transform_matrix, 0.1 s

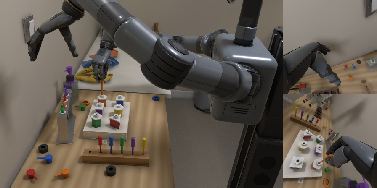R 607 -216 201, 1 5 -100, 28 96 5, 7, tips 17 34 123, 24 58 125, 6 57 125, -14 43 56. L 639 200 462, 0 0 -100, -94 -34 0, 96, tips 17 13 122, 29 -106 123, 6 -107 125, -18 -107 121. Base. Camera 278 961 764, 10 -88 -47, -99 -14 6
right matrix: -0.960 0.279 0.009 0.607 0.279 0.959 0.046 -0.216 0.004 0.046 -0.999 0.201; gripper: 0.007; thumb: 0.017 0.034 0.123; index: 0.024 0.058 0.125; middle: 0.006 0.057 0.125; ring: -0.014 0.043 0.056
left matrix: 0.343 -0.939 0.005 0.639 -0.939 -0.343 -0.001 0.200 0.003 -0.004 -1.000 0.462; gripper: 0.096; thumb: 0.017 0.013 0.122; index: 0.029 -0.106 0.123; middle: 0.006 -0.107 0.125; ring: -0.018 -0.107 0.121
base: 0.000 0.000 0.000

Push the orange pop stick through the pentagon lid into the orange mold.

right matrix: -0.960 0.279 0.009 0.607 0.279 0.959 0.046 -0.216 0.004 0.047 -0.999 0.196; gripper: 0.000; thumb: 0.017 0.043 0.121; index: 0.025 0.053 0.123; middle: 0.006 0.052 0.123; ring: -0.013 0.042 0.056
